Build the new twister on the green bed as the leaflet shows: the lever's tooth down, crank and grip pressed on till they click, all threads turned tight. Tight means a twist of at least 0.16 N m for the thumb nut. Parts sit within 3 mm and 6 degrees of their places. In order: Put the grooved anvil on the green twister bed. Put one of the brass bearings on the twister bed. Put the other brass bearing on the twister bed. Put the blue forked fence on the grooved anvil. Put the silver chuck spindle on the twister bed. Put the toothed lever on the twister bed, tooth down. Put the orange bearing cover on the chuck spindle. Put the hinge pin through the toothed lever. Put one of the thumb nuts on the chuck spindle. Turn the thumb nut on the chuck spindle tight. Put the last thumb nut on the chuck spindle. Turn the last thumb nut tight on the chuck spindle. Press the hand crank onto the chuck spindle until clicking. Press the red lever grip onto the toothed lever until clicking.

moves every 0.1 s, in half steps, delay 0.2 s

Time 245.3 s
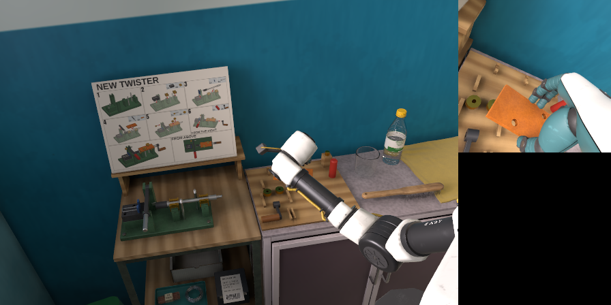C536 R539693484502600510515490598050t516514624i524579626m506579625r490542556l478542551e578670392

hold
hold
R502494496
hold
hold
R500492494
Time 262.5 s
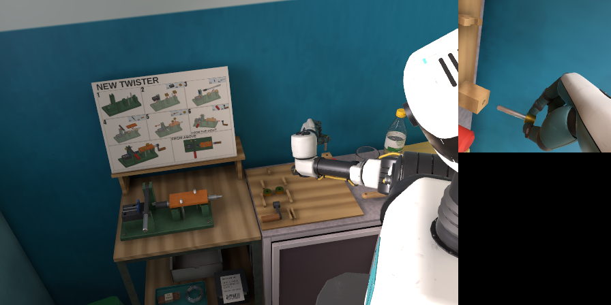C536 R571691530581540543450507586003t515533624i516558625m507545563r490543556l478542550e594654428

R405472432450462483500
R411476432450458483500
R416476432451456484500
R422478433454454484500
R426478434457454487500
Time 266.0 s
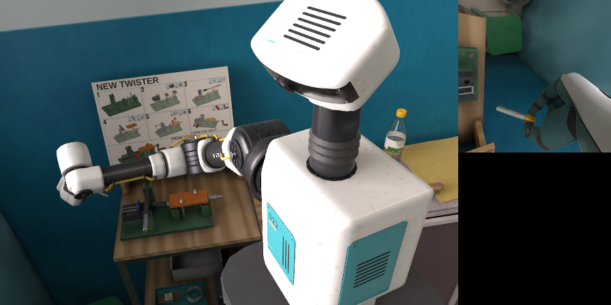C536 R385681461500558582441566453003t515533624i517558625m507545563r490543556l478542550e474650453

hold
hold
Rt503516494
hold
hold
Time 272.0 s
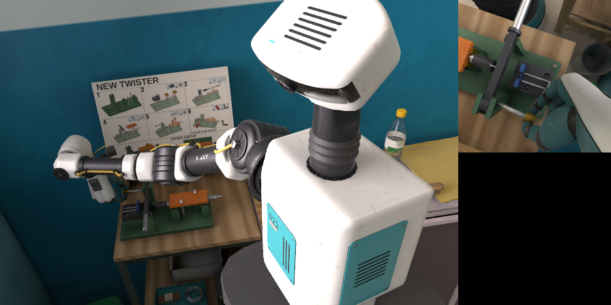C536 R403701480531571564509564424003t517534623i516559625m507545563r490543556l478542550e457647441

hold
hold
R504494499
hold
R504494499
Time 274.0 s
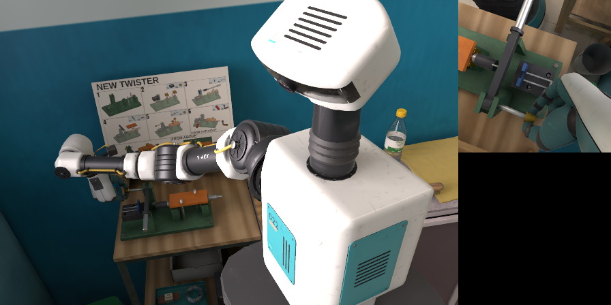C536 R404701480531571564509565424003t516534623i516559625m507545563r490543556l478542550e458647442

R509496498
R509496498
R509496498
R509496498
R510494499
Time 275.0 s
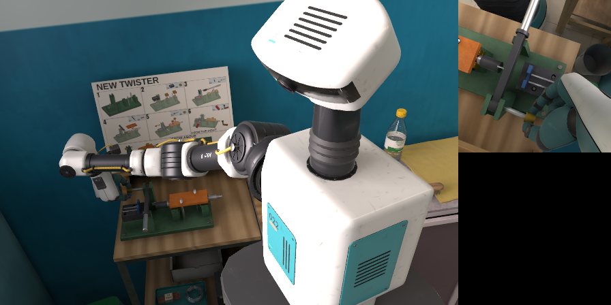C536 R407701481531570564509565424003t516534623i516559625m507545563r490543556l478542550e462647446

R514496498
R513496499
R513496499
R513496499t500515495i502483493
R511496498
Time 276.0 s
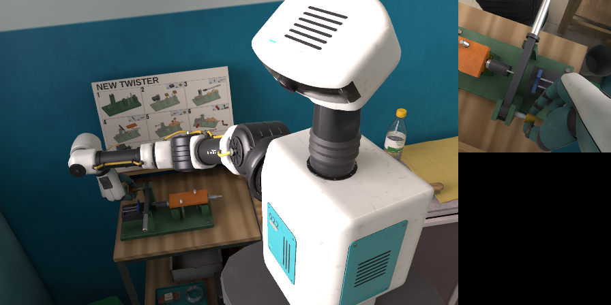C536 R411701481531570564509565424003t515534623i516559625m507545563r490543556l478542550e468645453

R516496500
R516496500
R513494499
R513496499
R511496498
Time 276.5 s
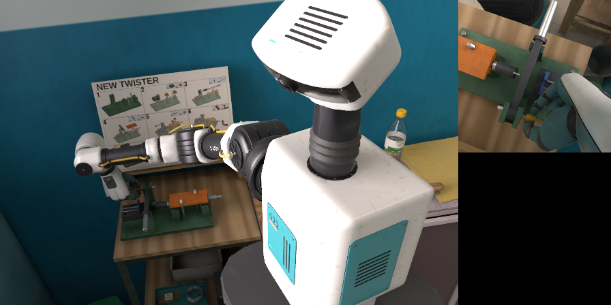C536 R414701482531570564509565424003t515534623i516559625m507545563r490543556l478542550e471642457

hold
hold
hold
R504494499t501508498i501492497
Rt500501500i500500501
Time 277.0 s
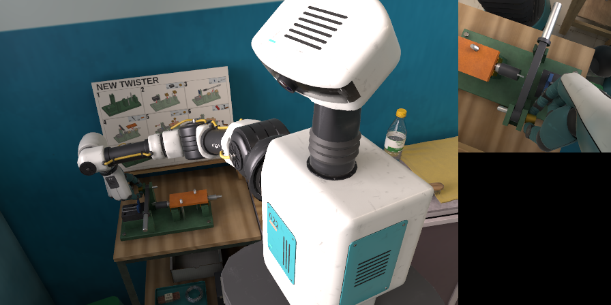C536 R415701482531571564509564424003t514533623i516559625m507545563r490543556l478542550e473640459

R503494500t500498500i500502500
Rt500497500i500503500
Rt500497500
hold
hold
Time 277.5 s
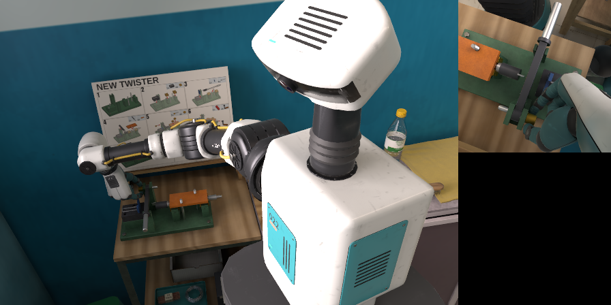C536 R416701482531571564509564424007t514531624i516562625m507545563r490543556l478542550e473640459

hold
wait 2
Ri499500499
hold
hold
Ri499501500
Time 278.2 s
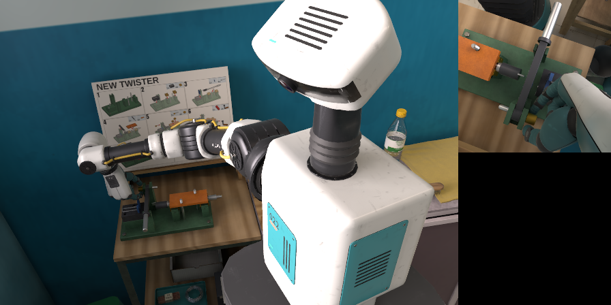C536 R416701482531571564509564424008t514530624i515562624m507545563r490543556l478542550e473640459

hold
Ri499502501
hold
hold
hold
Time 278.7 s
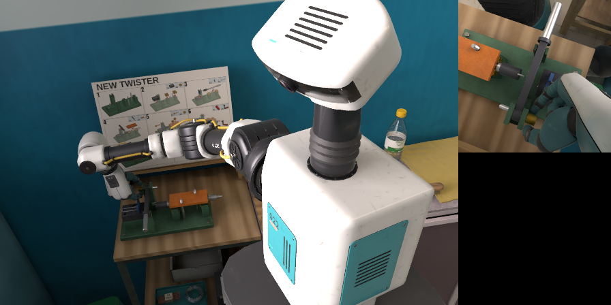C536 R416701482531571564509564424009t514530624i515562625m507545563r490543556l478542550e473640459

hold
R505484488
R506472476501502502500
R497464460501508507500i500501500m500500501r500500501l500500501
R485466447498516515500t501499500i500501500m500500504r500498504l500498504
R466470428493528525500i500502500m500499504r500499503l501497504
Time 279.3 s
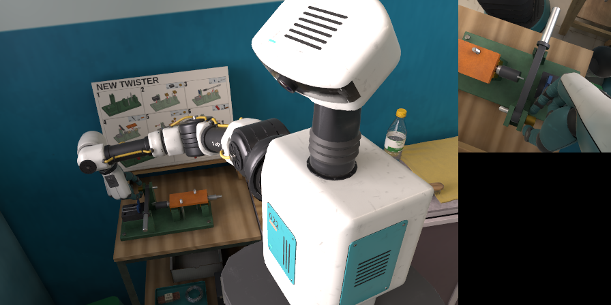C536 R416698480531571564509565424009t514530624i515563625m507545563r490543556l478542550e474638461

R453476416491536532500m499499507r500498506l500499503
R443482409488542537500m499500505r500500504l500500502
R442486410485544537500t500499500m500501504r500500504l500500502
R442486413481546538500t500499501m500500502r500500502
R442488413476544537500m500500502r500500502l501500502
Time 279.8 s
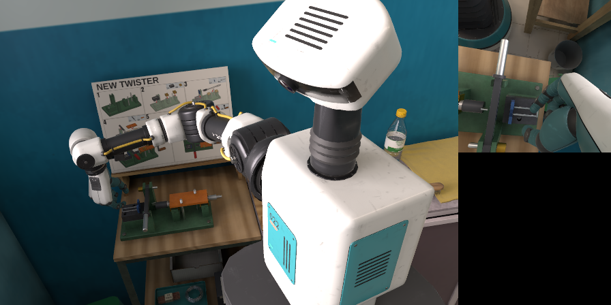C536 R405693460528581551473558423011t515529624i515566625m506544570r490541563l478540555e474628465

R444488416475542535500m500500502
R444488416472542535500m500500502r500500502l500500502
R447488422468540533500m500500502r500499501
R451488426465538533500r500499501
R459488435467532529500l501500501
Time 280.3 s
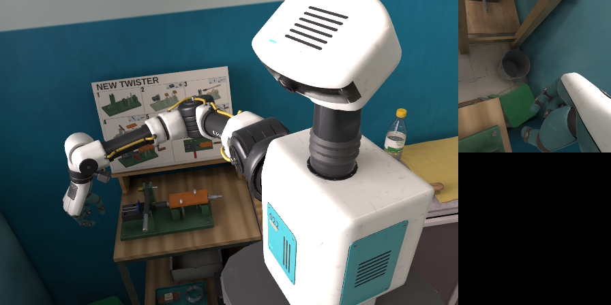C536 R392691441518594527436532431012t515528625i515566625m506544573r490541565l479540558e474626466

R469488447471526525500
R482492468482516516500
R494494487492506507500
hold
hold
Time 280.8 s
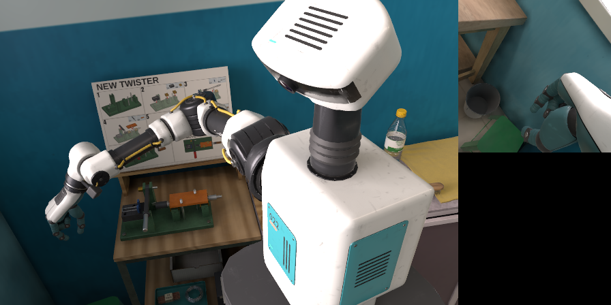C536 R382689426500600501416501446012t515528625i515566625m506543574r490540566l479540559e476625467

hold
hold
R502498499
R500498500
hold
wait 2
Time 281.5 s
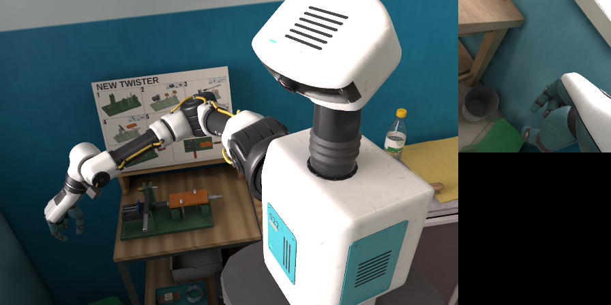C536 R382689426500600500416500446012t515528625i515566625m506543574r490540566l479540559e476626467

B500500498
B499501491
B498503482
B497505472
B496506462
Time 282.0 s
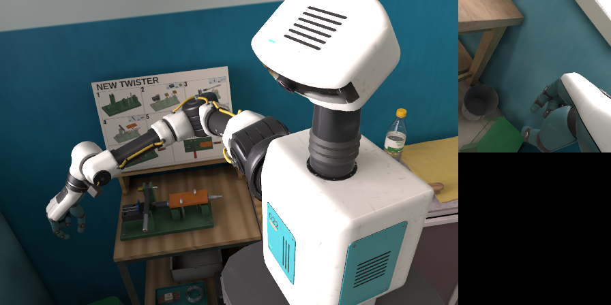C536 R384689430500600500415500448012t515528625i515566625m506543574r490540566l479540559e480626468

B495508453
B494509444
B493510438
B493511432
B493513426
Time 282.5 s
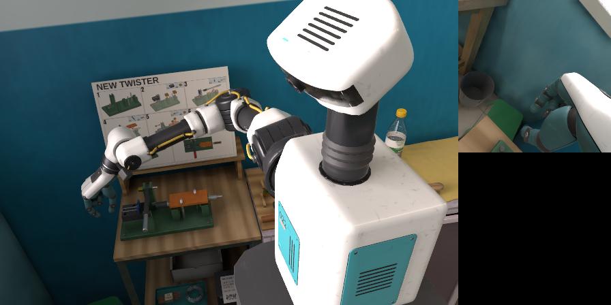C536 R402689449500600500408500462012t515528625i515566625m506543574r490540566l479540559e499626472

B492513422
B492513419
B492514417
B492514419
B492513418
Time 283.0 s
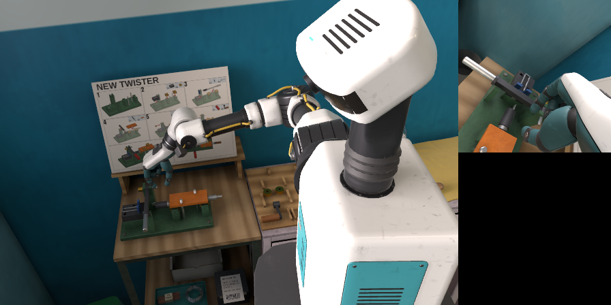C536 R444689479500600500400500492012t515528625i515566625m506543574r490540566l479540559e546626470

B492513421
B492512425
B493512430
B494511434
R497498497 B494509443
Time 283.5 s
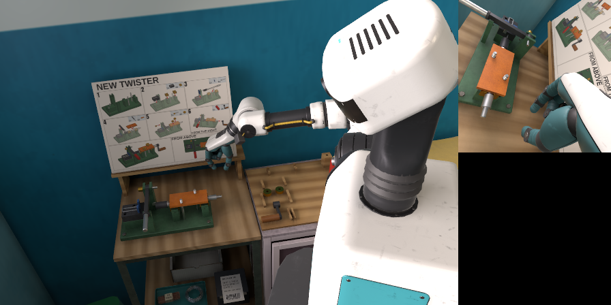C536 R490689494500600500402500521012t515528625i515566625m506543574r490540566l479540559e585626456

B495508450
B496507459
B497505468
B497503477
B498502487
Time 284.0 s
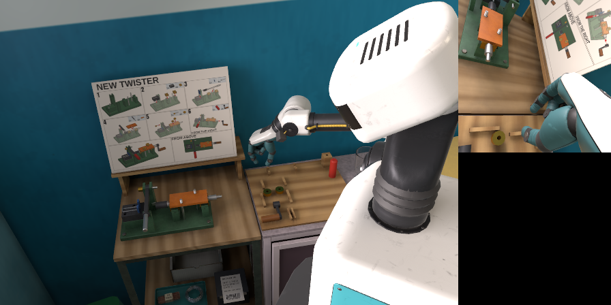C536 R517689496500600500407500537012t515528625i515566625m506543574r490540566l479540559e603627444

hold
hold
hold
R492520499t501490500i500510500
R486544499500498503500
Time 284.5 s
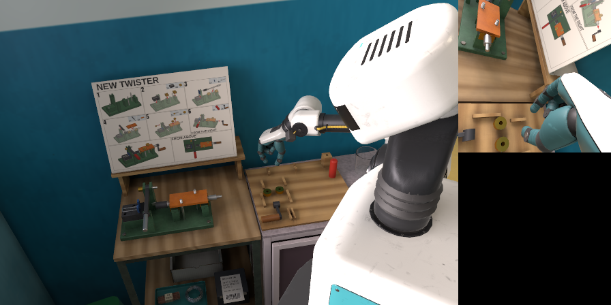C536 R522689496500600500408500540012t515528625i515566625m506543574r490540566l479540559e608627440

R480570499t500492500
R479576500500496500500
R482574497500498497500
R489560496
R497534497
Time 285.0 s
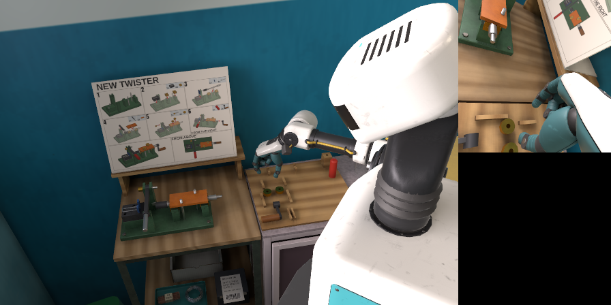C536 R518705496500600499407500538027t515518625i515576625m506544574r490540566l479540559e598652432

hold
hold
hold
hold
hold
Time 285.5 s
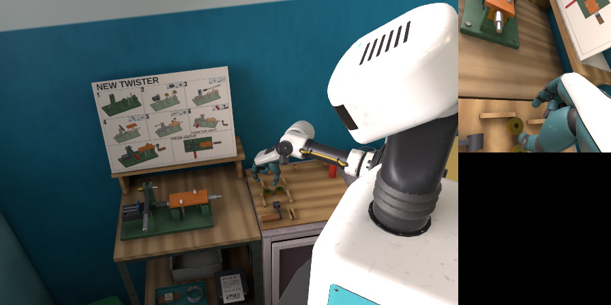C536 R518710496500600500408500538027t515518625i515576625m506544574r490540566l479540559e596655430

R502494499
hold
R502496499
hold
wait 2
R502520493500498500500
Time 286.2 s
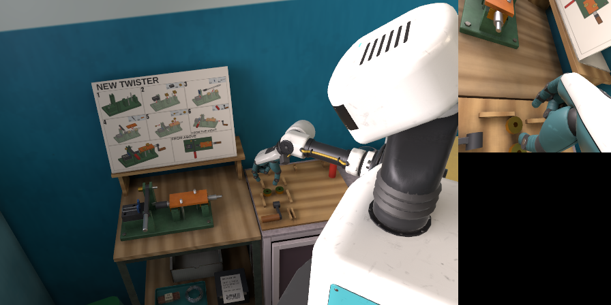C536 R518710496500600500408500538027t515518625i515576625m506544574r490540566l479540559e596655431

R504542489500496500500
R502554487
R499548493500498500500
R499530496
R499510498
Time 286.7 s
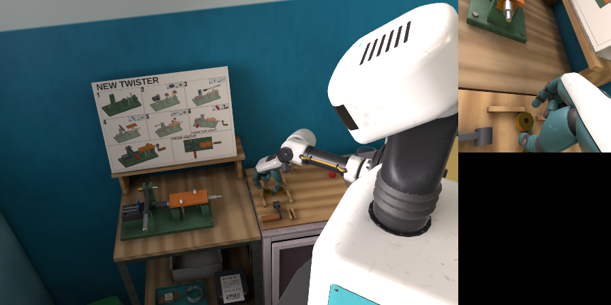C536 R519719495500600499407500536027t515518625i515576625m506544574r490540566l479540559e593660427

hold
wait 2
Rt500507499i500496500
hold
Rt500506500i500496500
Rt500503500i500496500
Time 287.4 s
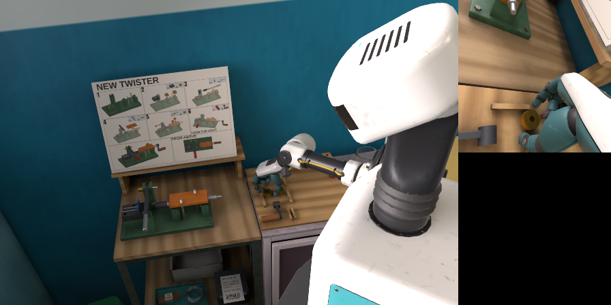C536 R519721495500600499407500536025t515519625i515575625m506544574r490540566l479540559e592661427

Rt500503500i500496500
Rt500504500i500496500
Ri500496500
Rt500504500i500496500
Rt500499500i500496500
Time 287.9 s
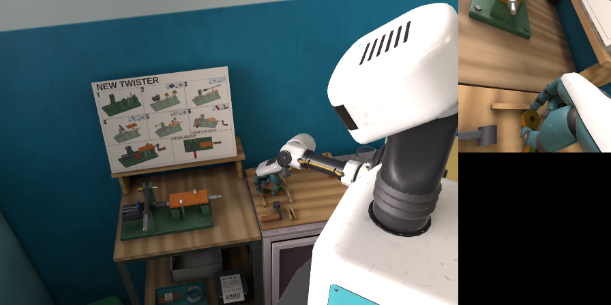C536 R519721495500600499407500536015t515526624i515569625m506544574r490540566l479540559e592661427

Rt500502499i500498499
Rt500507498i500494498m500500498r500500498l500500499
Rt501512497i501490497m500500497r500500497l500500497
Rm500500497
Rm500500497r500500497l501500498
Rt500506499i501494499m500500497r500500497l501501498
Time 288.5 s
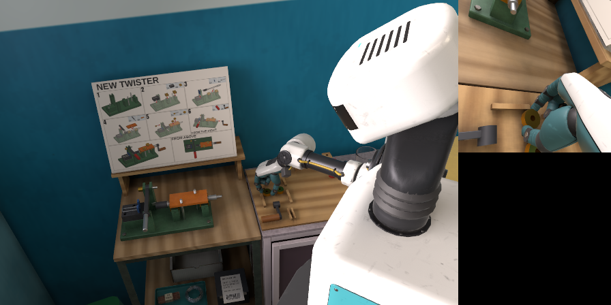C536 R519721495500600499407500536011t515529624i515566625m506544572r490540564l479540557e592661427

Rt500503499i501496499m500500497l500500498
Rm500500497r500500497l500500498
Rm500500497r500501498l500500498
Ri500496499l500501499
hold
hold
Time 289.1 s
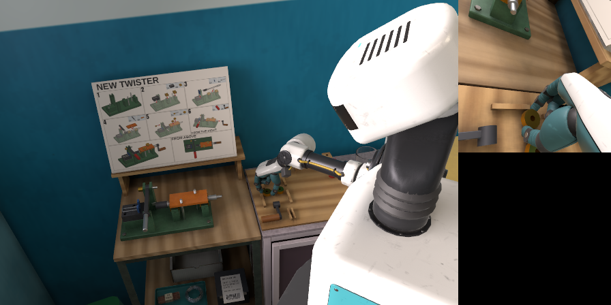C536 R519721495500600499407500536012t515528624i515566625m507544567r490540559l479540553e592661427

hold
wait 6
Rt501506499m500500501r499501500
Ri501495499
Rt500506499m500501500r500501499
hold
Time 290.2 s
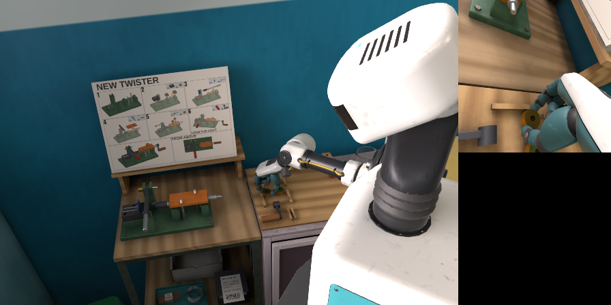C536 R519721495500600499407500536012t515528624i515567625m507544566r490541559l479541553e592661427

Rm500500499
Rm500500499l500500499
hold
R500488497
R500474497
R495458497500498500500
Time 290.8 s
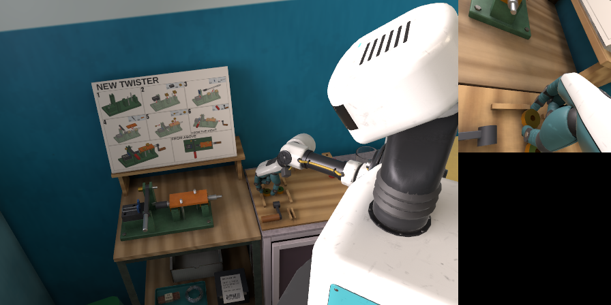C536 R519721495500600499407500536012t515529624i515567625m507544565r490542558l478541553e592661427

R488450495500494500500
R464446489500488500500
R436444482500478500500
R409446476500468500500t501507499i501493499
R393446472500460500500t501508498i501492498m500500499r499501499
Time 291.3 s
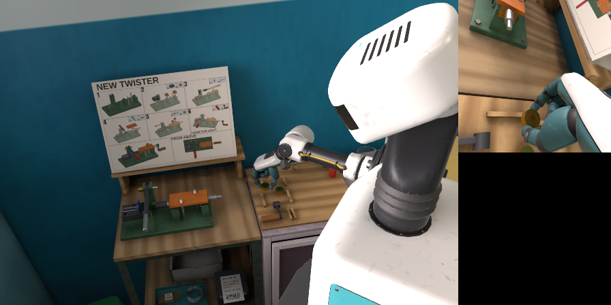C536 R516712494500600500405500532012t515529624i515567625m507544565r490542558l478541553e593658429

R387450472500458500500t501510498i501490498m500500498r499501498l500501499
R386452470500456500500t501511497i501489497
R387454469500456500500t501512497i501488497m500501499
R387456469500456500500t501508498i501492498m500501499l500500499
R390458466500456500500t501506498i501494498
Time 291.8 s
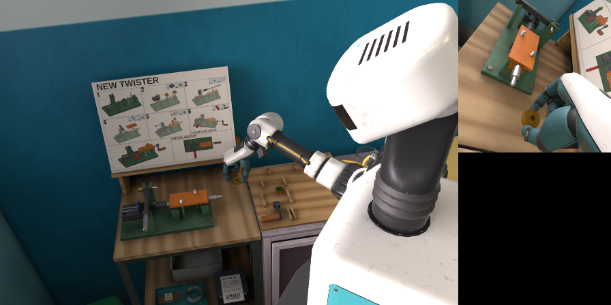C536 R491700488500600499400500501011t515529624i515566625m507544564r489543557l478542552e566663430

R396464464500458500500t501508498i502492498
R413480468501466502500t501509498i502491498
R438502475501476502500t501511497i502489497
R466512485501486502500t501512497i501488497
R488506492t501513496i501487496
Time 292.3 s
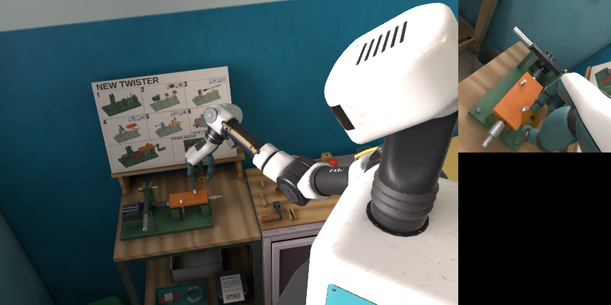C536 R465692481500600499406500466012t515529624i516566625m507545563r489543556l478542551e534653429

R498498494500498500500t501510497i501489497
R502496496t501506499i501494499r500501499
Rt500504499i501495499m500499501r501500500l501500501
Rr500500501
Rt500505499m500499502
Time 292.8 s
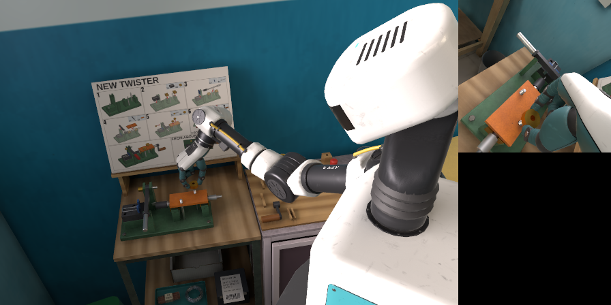C536 R460695479500600499409500460012t515529624i515566625m507545563r489543556l478542551e528650428

R502500496l501499501
R503504497
R503508497
R500506497
R500504497
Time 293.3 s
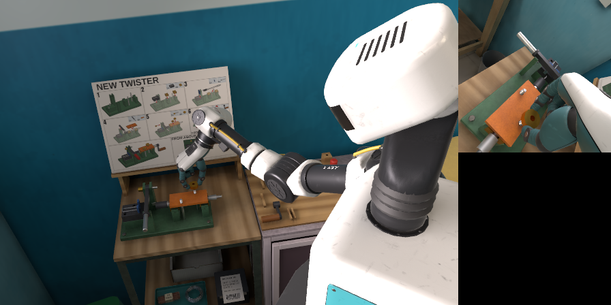C536 R460695479500600499408500460012t515528624i515566625m507544565r490543557l479541552e528650428

R500502497
R502502496
R502502496
R502502496
R500502497
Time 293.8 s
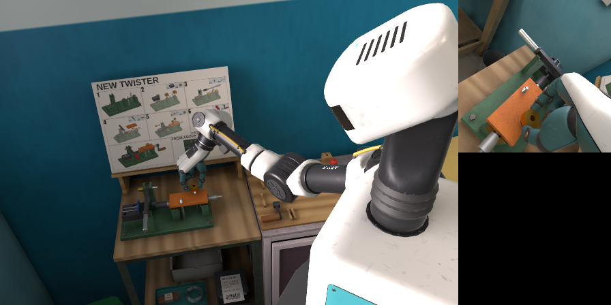C536 R460698479500600499408500460012t515528624i515566625m507544565r490543557l479541552e528650428

R500502497
R500502497
R502500496
R502500496
R502496496
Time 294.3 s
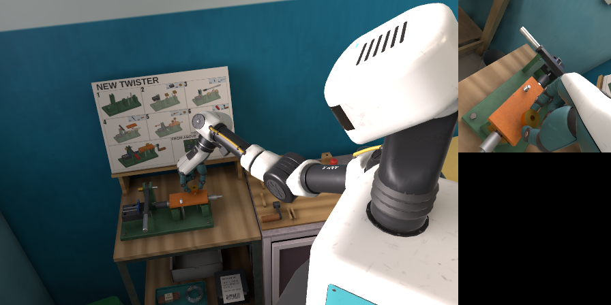C536 R460699479500600499408500460012t515528624i515566625m507544565r490543557l479541552e528650428

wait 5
R503496497t500503499i500497499
Rt500501500i500499500
Rt500498500i500502500
Rt500495500i500504500
hold
Rt500496500
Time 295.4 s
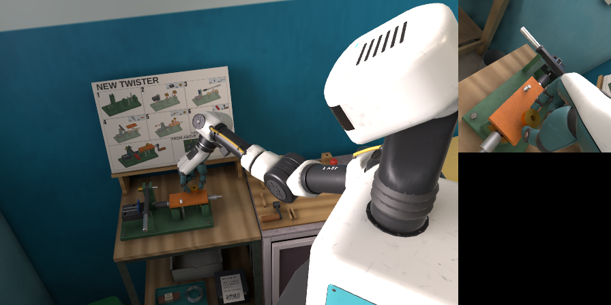C536 R460699479500600499408500460015t515526624i515569625m507544565r490543557l479541552e528651428

Rm500499505r500498503l500498502
Rt500498500m500500506r500499503l501498503
R504496499m500500506r501497504l500499505
R511496501503500500500m500500505r500498504
R515498508m499500502
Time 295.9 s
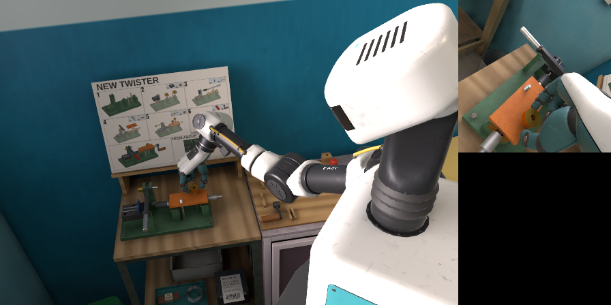C536 R461699479500600499408500460020t515522624i515571625m507544570r490541561l479539555e528651428

R510498515m499500502r500500502l500500502
R507496520i500498500r500500502
R509496522i500495500m500500501
R514496519500502500500r500501501l501500501
R522498516i500492499r500501501
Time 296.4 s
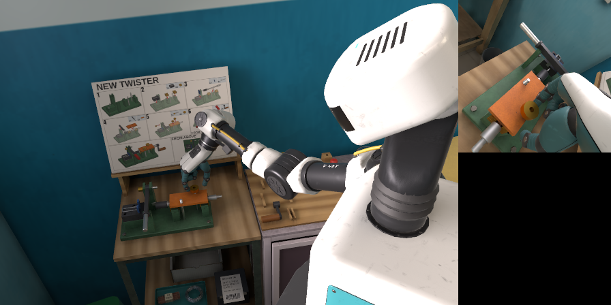C536 R462699482500600500409500460023t515522624i515577626m506543574r490539565l478539559e528649430

R528496507i501491499
R531496499i501490499
R528498489i502489499
R524498479
R519500470i502494499
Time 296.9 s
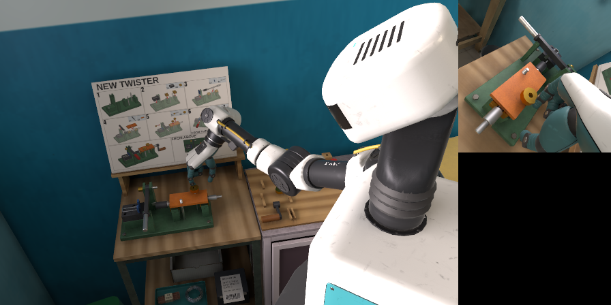C536 R467699486499600500408500461022t515522624i514574626m506543573r490540566l479539560e531648432

R509498468i501499500
R500498470i500502500
R493498474i500503500
R486498478i500506501
R483498483i499507501
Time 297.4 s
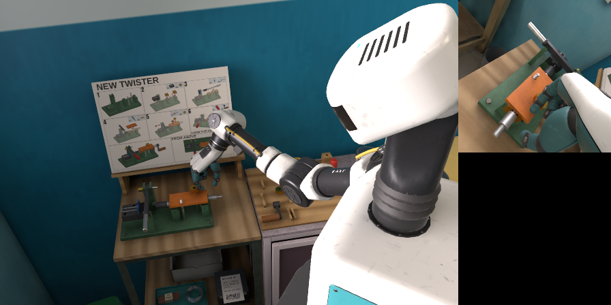C536 R470699480500600500408500460017t515522624i516564624m506543574r490540566l479539560e538656429

R478496490i499509502
R475496496i498511502
R473496505i498511501
R475496514i497511501
R480496523i497509501
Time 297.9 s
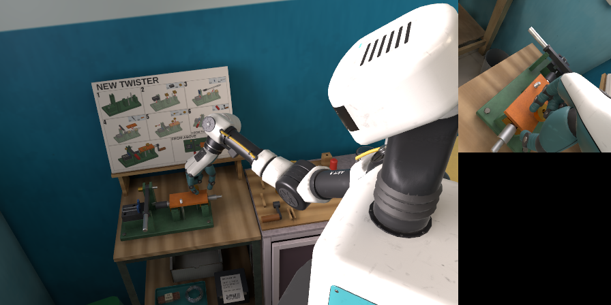C536 R465700477500600499408500460020t515522624i517569625m506544574r490540566l479539560e533655427

R490496525
R501496523i499498500
R509494519i500494499
R515494514i501493499
R519494510i501493499
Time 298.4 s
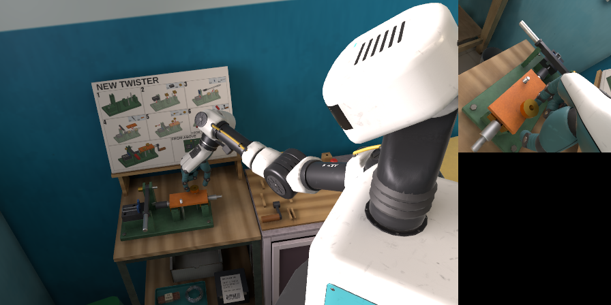C536 R462700483500600500408500460024t515522624i514578626m506544574r490540566l479539560e528649430

R525496507502500499500i501492499
R530496500i502491499
R529496490i502490499
R527498479i503489499
R522500470
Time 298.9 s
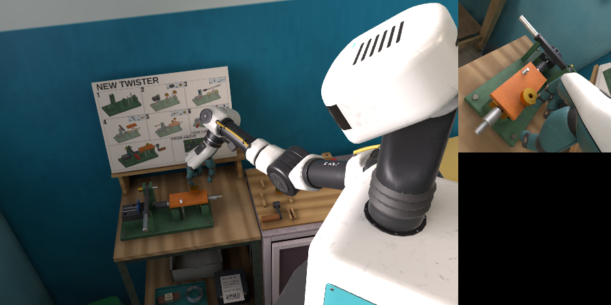C536 R466699486500600501408500461023t515522624i514576625m506543574r490540566l479539560e531648432

R512500465i502497500
R501500467i500501501
R493498474i499504501
R487498479i499506501
R481498482i499508501
